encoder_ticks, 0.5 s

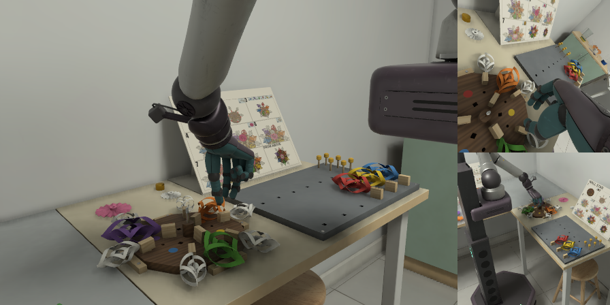R joints -78 76 -52 105 33 34 87, 438 150 86, 0 1 -100, 38 -92 -1, 25, tips 15 27 124, 24 66 125, 7 67 125, -10 40 66, -21 39 59. Torso joints 836. Base. Camera -92 581 339, 74 -62 -24, -65 -76 -3
1158,2911,1462,3242,2428,2440,3037,25,15,27,124,24,66,125,7,67,125,-10,40,66,-21,39,59,836,0,0,2048

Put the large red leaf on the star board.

1560,2762,1683,3578,2033,1599,2623,25,16,27,124,24,66,125,7,67,125,-10,40,66,-21,39,60,836,0,0,2048
